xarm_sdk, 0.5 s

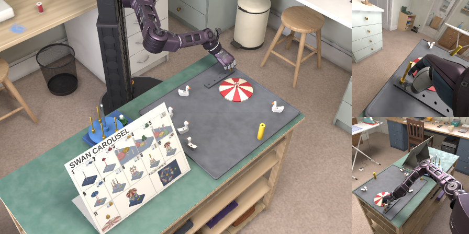R 482 -336 854, 25 28 -93, 74 -67 0, 12, tips 12 22 104, 13 56 105, 6 37 61, -8 34 55, -18 33 49. Base. Camera 261 -1897 2197, -1 68 -74, 100 2 0
arm.set_servo_cartesian([482.0, -335.6, 853.9, -179.9, -22.0, 47.5])
arm.set_gripper_position(126)
arm.move_thumb(12.3, 21.8, 104.0)
arm.move_index(12.6, 56.1, 104.9)
arm.move_middle(5.7, 36.6, 61.3)
arm.move_ring(-8.4, 34.2, 54.6)
arm.move_little(-17.9, 32.9, 49.5)
base.move(0.0, 0.0, 0.0)

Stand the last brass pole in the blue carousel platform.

arm.set_servo_cartesian([488.7, -328.6, 830.9, -179.9, -22.0, 47.5])
arm.set_gripper_position(110)
arm.move_thumb(12.2, 22.8, 103.8)
arm.move_index(12.5, 55.3, 104.7)
arm.move_middle(5.6, 36.4, 60.3)
arm.move_ring(-8.4, 34.2, 53.5)
arm.move_little(-17.8, 32.8, 49.2)
